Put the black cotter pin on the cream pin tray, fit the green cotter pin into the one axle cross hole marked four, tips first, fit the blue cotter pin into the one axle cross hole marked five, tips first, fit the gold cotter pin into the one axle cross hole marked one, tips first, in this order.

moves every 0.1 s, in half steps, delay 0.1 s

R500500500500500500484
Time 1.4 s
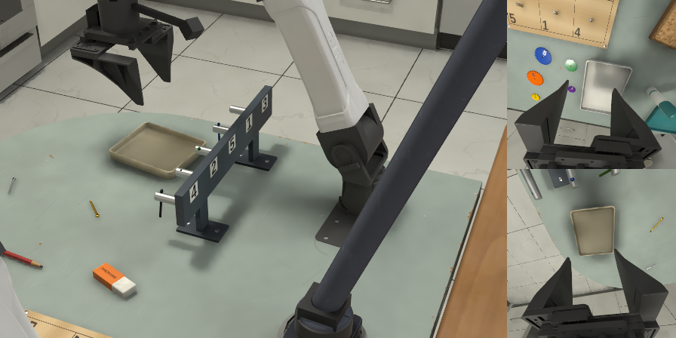C535 R459652523503600498454499411075 L392654391502600500455501411075

R500498496501494502500
R501498487503484501473
R505496471503470501500
R507494451503456501484
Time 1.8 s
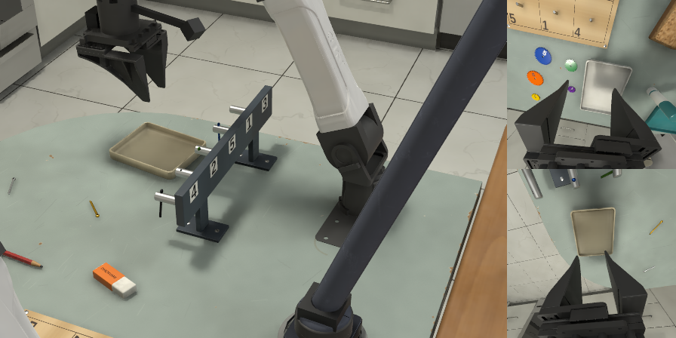C535 R459653521503600498459500409044 L392654391502600500454501411075

R507494432504442502500
R508494422504430500485
R511496420504424500500
R514496421504424500500
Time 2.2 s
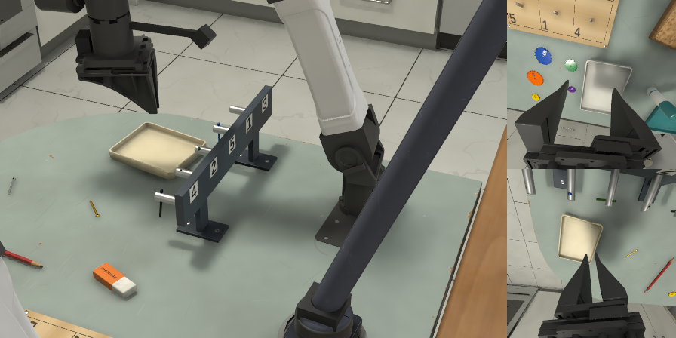C535 R460652508504600501497501400013 L392654391502600500454501411075

R516496419503422498500
R515496418503422498500
R514498416503422498500
R514498416504422500500
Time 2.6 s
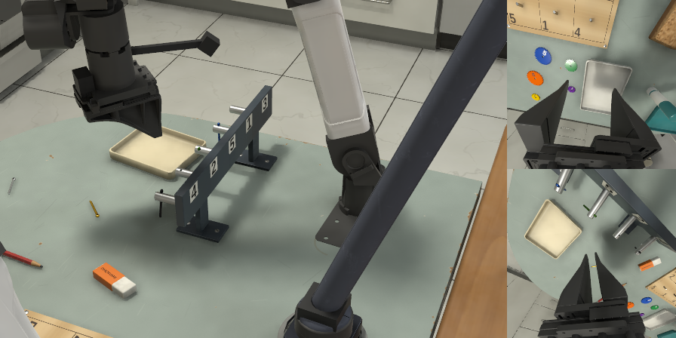C535 R462652492505600504545501411013 L392654391502600500454501411075

R511498420503424501500
R512498424502428499500
R511498434502438499500
R508500445503448501500
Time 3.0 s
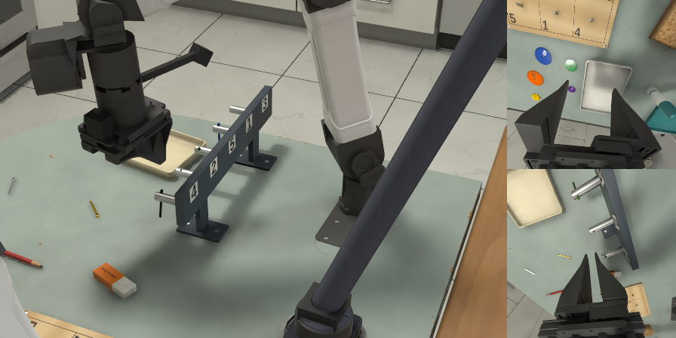C535 R464653477504600507581501442013 L392654391502600500454501411075

R507506462503462501500
R504512481503478501500
R501512494501490502500
R500506500
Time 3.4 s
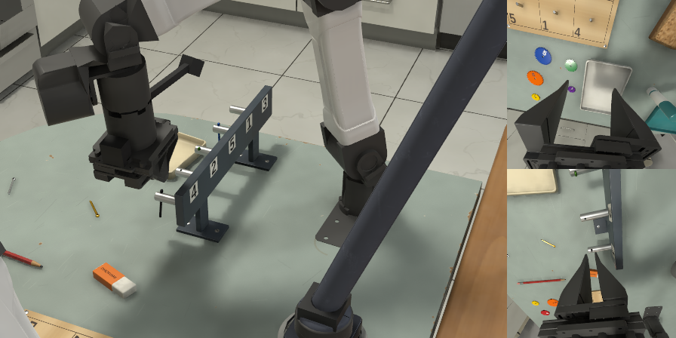C535 R465655471503600509591500460013 L392654391502600500454501411075

hold
hold
R499506506499502503500
R500512507499504503500
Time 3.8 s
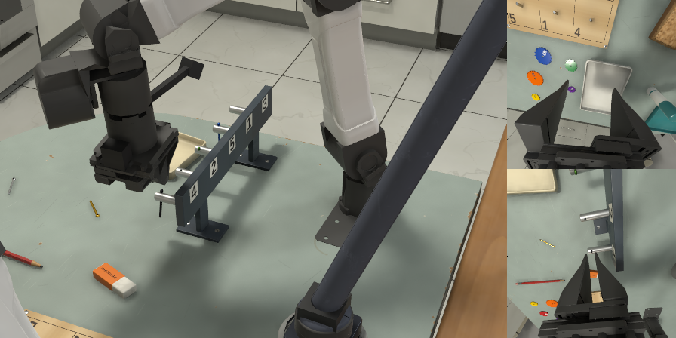C535 R465655471503600508592500460013 L392654391502600500454501411075

R500516504499504503500
R501514502497504502500
R501514502497504502500
R502514503
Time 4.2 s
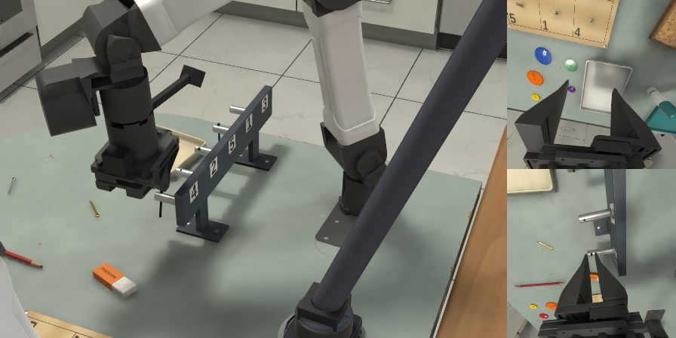C535 R465658471503600508591500459013 L392654391502600500454501411075

R502510503499504503500
hold
hold
R501502502498502501487
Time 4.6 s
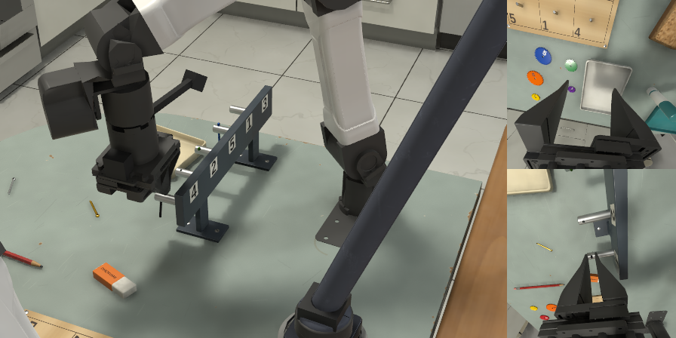C535 R465660471503600507591501458013 L392654391502600500454501411075

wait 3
R501502502
hold
hold
R502490503
R500480504498500501500
R501470506
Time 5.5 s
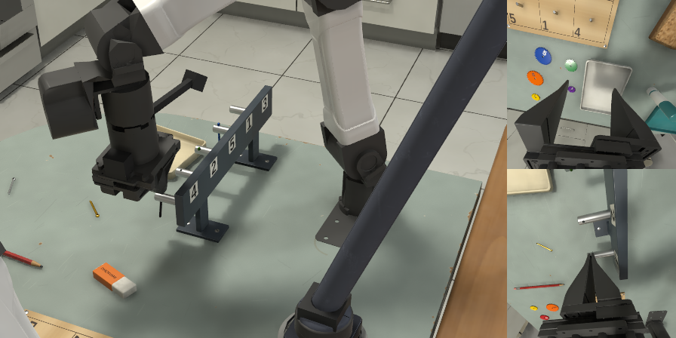C535 R465660471503600507591501458002 L392654391502600500454501411075

R500462507
R501458509
R501458509
R501456509
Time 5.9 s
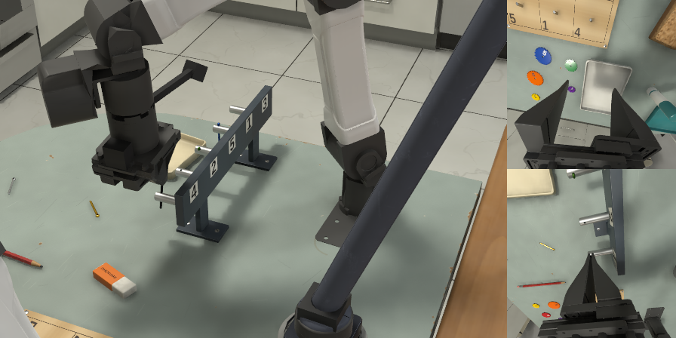C535 R466656472503600507591500458002 L392654391502600500454501411075

R500458512498498504500
R497468518493498507500
R495482529487500510500
R492496543480500513500
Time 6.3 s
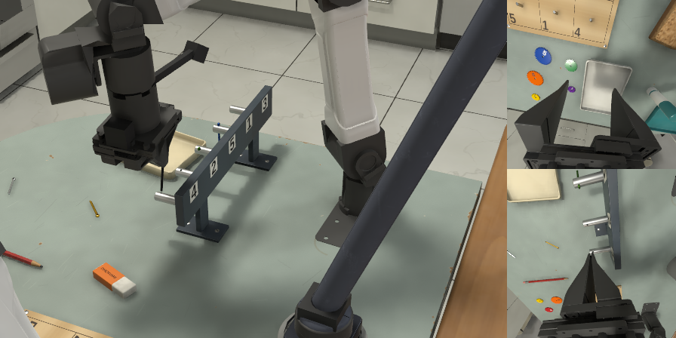C535 R466650474502600506591500458002 L392654391502600500454501411075

R493512556472498512500
R492522566469498515500
R490526570467498516500
R487532570465498515500
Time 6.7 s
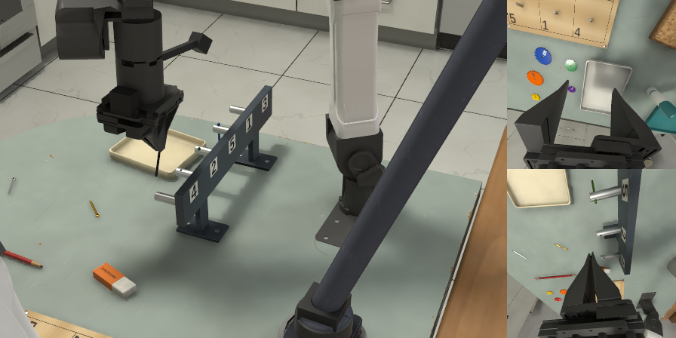C535 R464651484494599491591501458002 L392654391502600500454501411075

R485534571464500513500
R482528570465500515500
R481526571466500517500
R485530571465500515500
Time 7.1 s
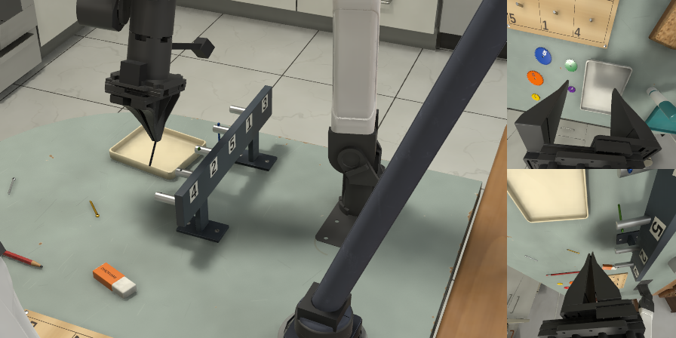C535 R461656498485594469591501458002 L392654391502600500454501411075

R489532566465500512500
R487528567465500512500
R485522563469500515500
R486520556473500514500
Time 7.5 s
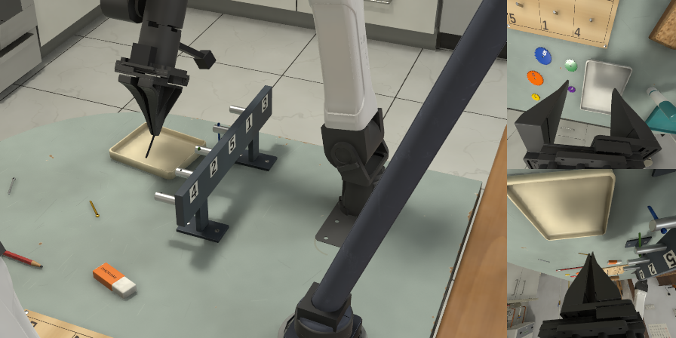C535 R459663510478583449591499458002 L392654391502600500454501411075

R489524542480500510500
R494528525487500506500
R497528511
R499520506
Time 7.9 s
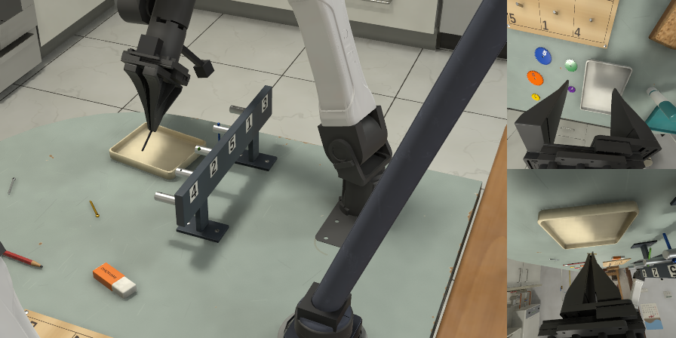C535 R458667518473575439591500459002 L392654391502600500454501411075

R500514500
hold
hold
R501514497496502500508
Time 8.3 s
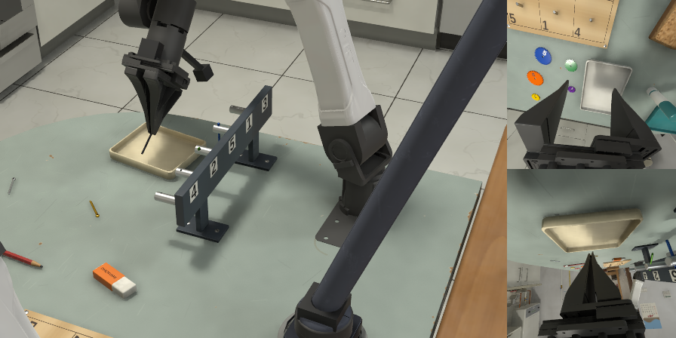C535 R458668519472575440591501459002 L392654391502600500454501411075

R501520497494502499500
R503528498493500497500
R505536497495500496500
R507540500497500495508
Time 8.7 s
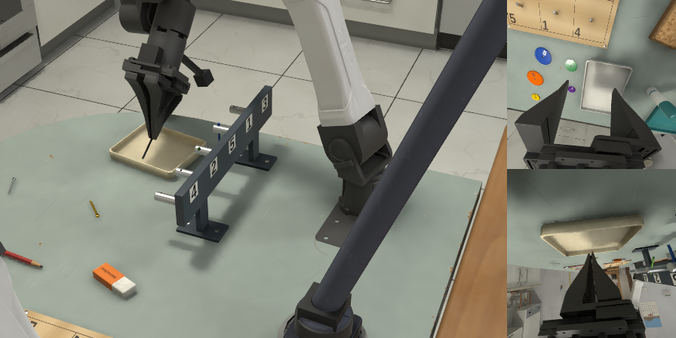C535 R458671519473574438591499459003 L392654391502600500454501411075

R509538506500500496500
R508532509
R508526505
hold
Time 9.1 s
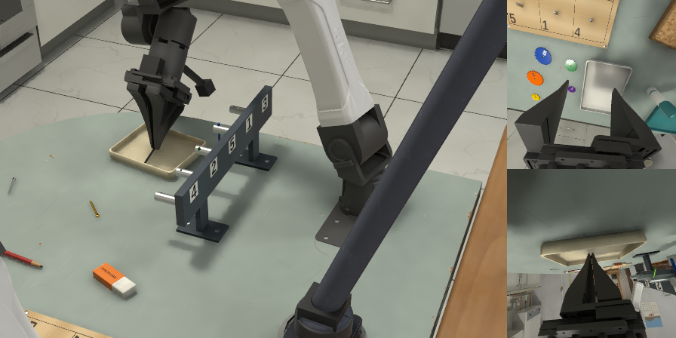C535 R458676520474574438591498459003 L392654391502600500454501411075

hold
R507514503501498497510
hold
hold
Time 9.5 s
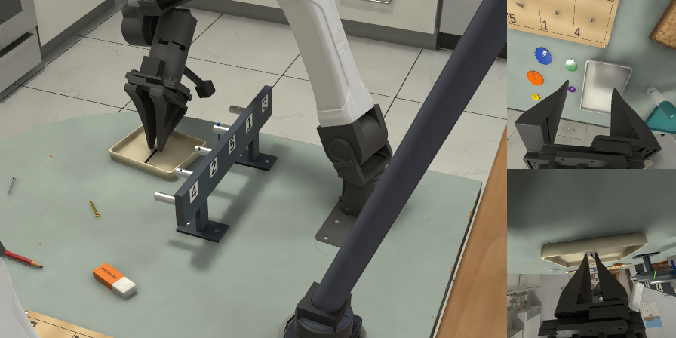C535 R458676519474574438591498459013 L392654391502600500454501411075

R507514503501500497500
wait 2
R503492505502500499500
R501468506504500500500
R506456494512500497500
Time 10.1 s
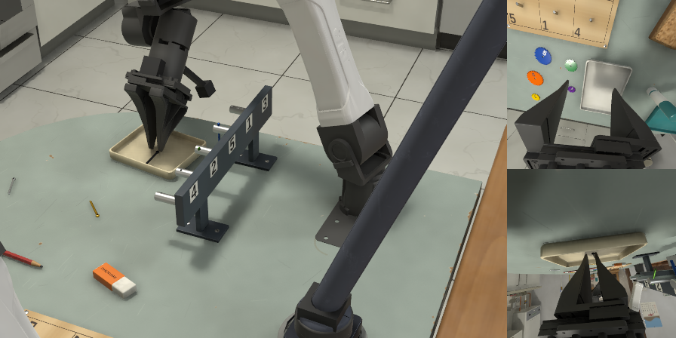C535 R459676519474574438591497459013 L392654391502600500454501411075

R508450483524500497500
R515448472532498494500
R523456465536498489500
R529466463535500485500
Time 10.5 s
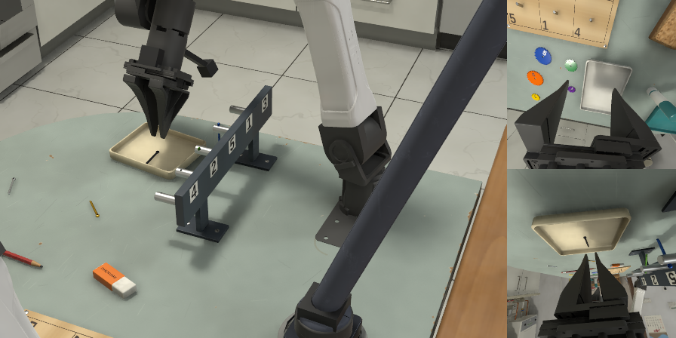C535 R460667516477583449591500459013 L392654391502600500454501411075

R533470463534502483500
R538472462536502482500
R541472463536500482500
R536472463537500484500
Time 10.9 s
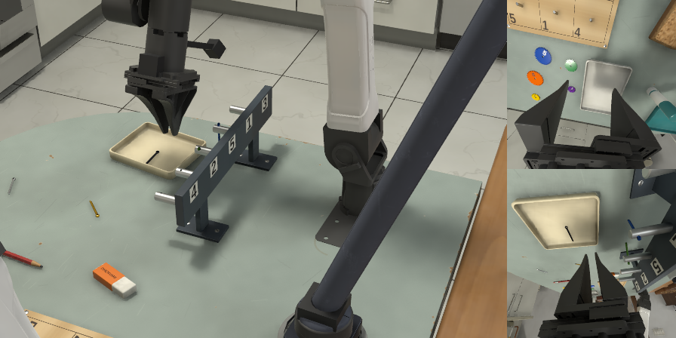C535 R466662509487594469591499459013 L392654391502600500454501411075

R536474463537500484500
R533478463537500484500
R533482465537502484500
R528484469535502485500
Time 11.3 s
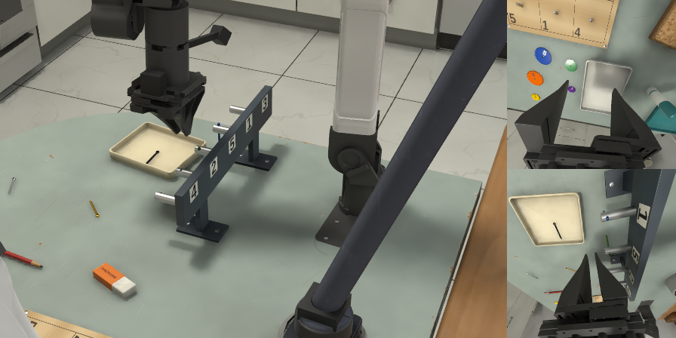C535 R471657502497600492591499459013 L392654391502600500454501411075

R525486472534500486500
R526492477529500486500
R523502481525500487500
R514514489
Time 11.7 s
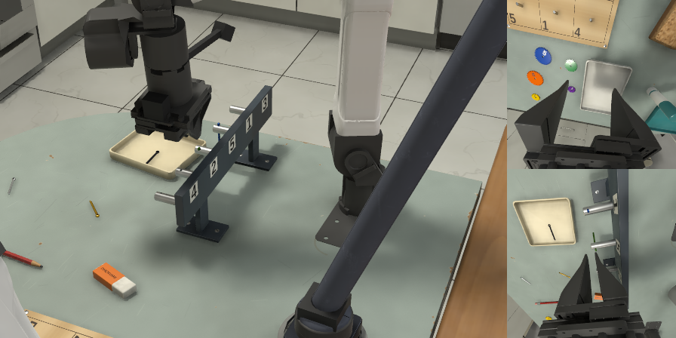C535 R475655497505599511591500459013 L392654391502600500454501411075

R507522496508500495500
R504518500
hold
hold
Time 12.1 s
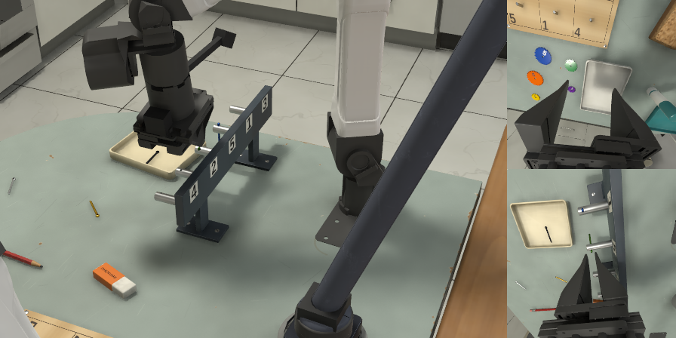C535 R476657496507598516591500459013 L392654391502600500454501411075

R500510500
R501514502
R503518505503502498500
R504518510503504498500
R504516510
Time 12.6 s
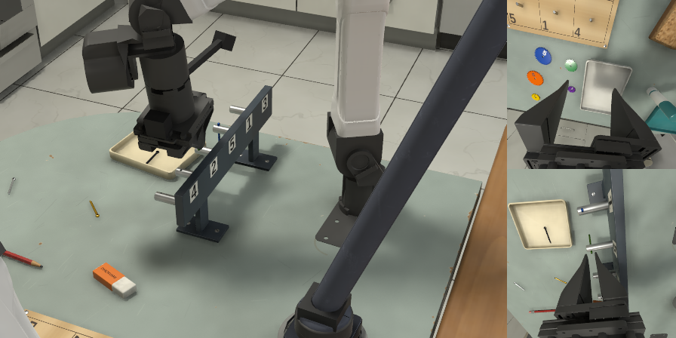C535 R476659496507598516591500458013 L392654391502600500454501411075

R503516508502500499500
R504512507502498499500
hold
hold
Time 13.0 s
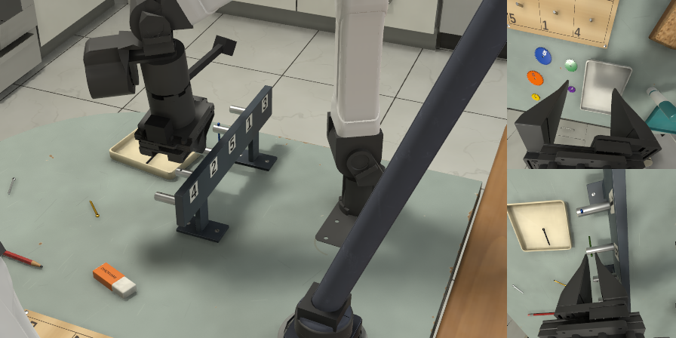C535 R476660496507598516591500458013 L392654391502600500454501411075

R503508505502498499487
hold
R504508507
R503508508503500498500
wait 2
R497498499
R496490490
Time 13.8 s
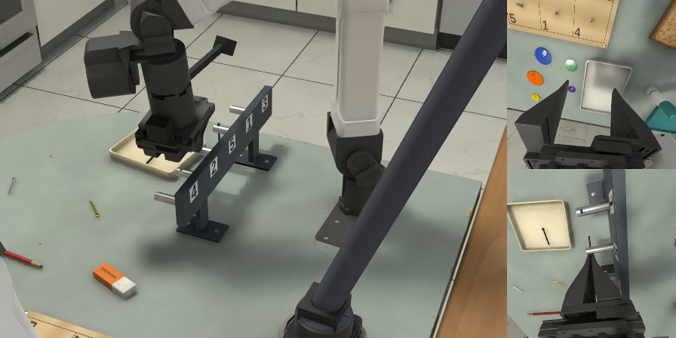C535 R476660496507598516591500458002 L392654391502600500454501411075

R493484485502500499500
R491480478497500499500
R491478475
R491476475
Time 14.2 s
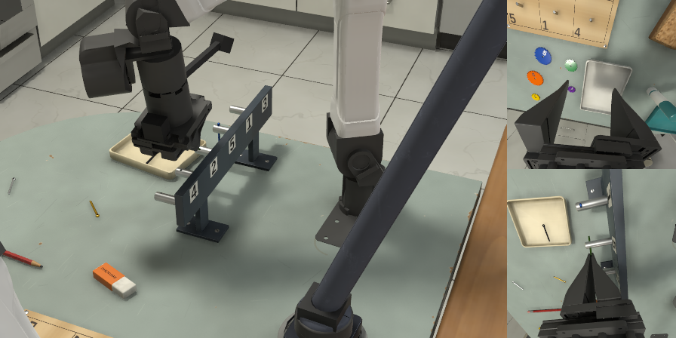C535 R475658494508598516591499458002 L392654391502600500455501411075

R491476475
R491474475
R490470473494498501500
R488466472485494507500
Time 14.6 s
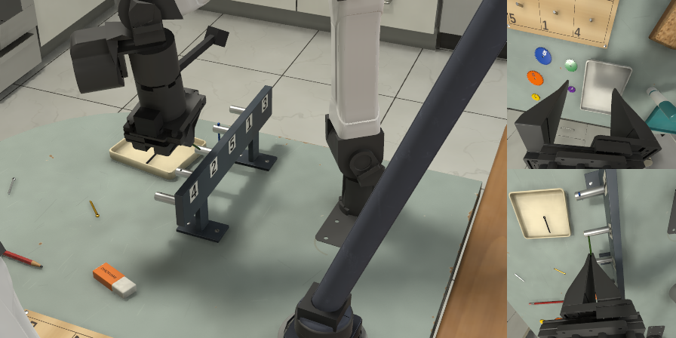C535 R474653490508599515591500459002 L392654391502600500454501411075

R485468476477494512500
R485472479468494517500
R488478481466494517500
R491484482463494516500
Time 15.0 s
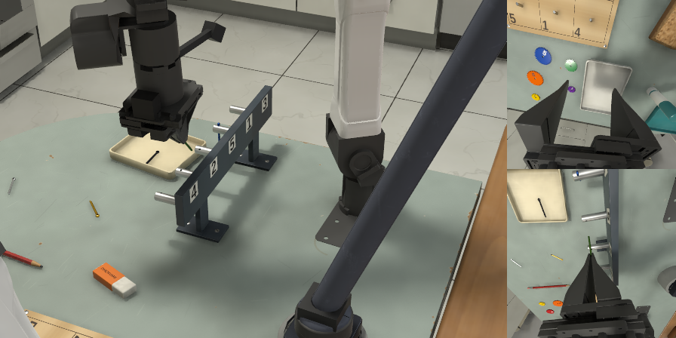C535 R472649485501600501592499462002 L392654391502600500454501411075

R491486482463492516500
R491490482465490515500
R493492481465490515500
R493494481464492513500
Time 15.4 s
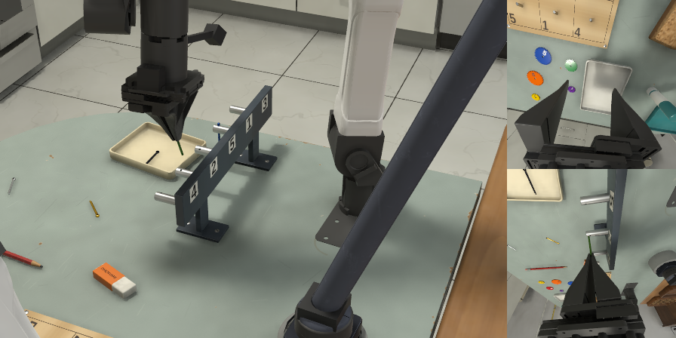C535 R470647482493597478594500467002 L392654391502600500454501411075

R493494481465492515500
R492494479463492516500
R492496479463492516500
R490498480463492516500
